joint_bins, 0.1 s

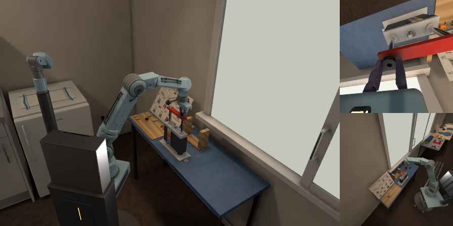R joints 57 24 14 85 -30 84 -19, 413 -378 335, 1 0 -100, 73 68 0, 28. Torso joints 449. Base. Camera -909 -571 1108, 85 17 -50, 22 -98 3

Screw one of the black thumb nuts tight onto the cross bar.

125 129 124 126 129 129 167 0 128 128 128 128
